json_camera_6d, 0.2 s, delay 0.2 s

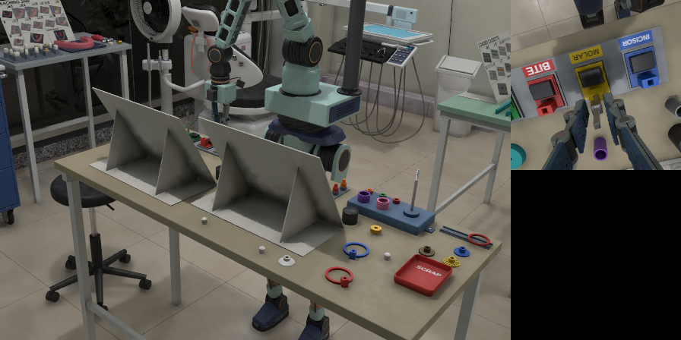R -122 -131 2041, -2 91 41, 75 29 -60, 24. Base. Camera 1676, 3 -91 -41
{"arm": {"position": [-0.122, -0.131, 2.041], "rotation": [0.661, -0.296, 0.689, 0.750, 0.288, -0.596], "gripper": 0.024}, "base": [0.000, 0.000, 0.000]}

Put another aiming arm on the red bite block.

{"arm": {"position": [-0.122, -0.143, 2.035], "rotation": [0.661, -0.296, 0.689, 0.750, 0.288, -0.596], "gripper": 0.024}, "base": [0.000, 0.000, 0.000]}
